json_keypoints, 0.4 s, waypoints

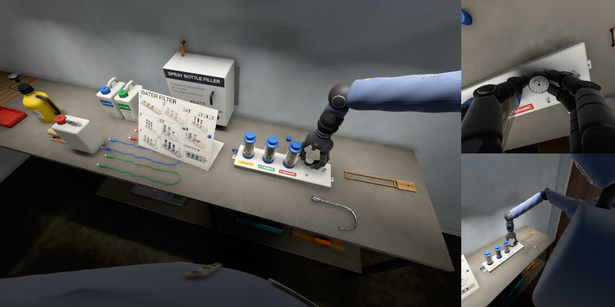R 747 -183 70, 0 0 -100, -43 -90 0, 32, tips 0 -28 176, 15 26 178, -15 27 178. Base. Camera 130 15 830, 58 17 -80, 28 -96 0
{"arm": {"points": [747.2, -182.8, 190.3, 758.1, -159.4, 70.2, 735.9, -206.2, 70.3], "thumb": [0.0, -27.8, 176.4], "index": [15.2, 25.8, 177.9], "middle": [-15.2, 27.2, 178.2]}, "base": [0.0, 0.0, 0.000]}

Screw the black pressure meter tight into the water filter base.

{"arm": {"points": [747.5, -185.2, 190.4, 763.3, -176.5, 70.4, 731.3, -193.0, 70.4], "thumb": [0.0, -18.5, 173.7], "index": [15.2, 19.8, 176.1], "middle": [-15.2, 18.8, 175.8]}}
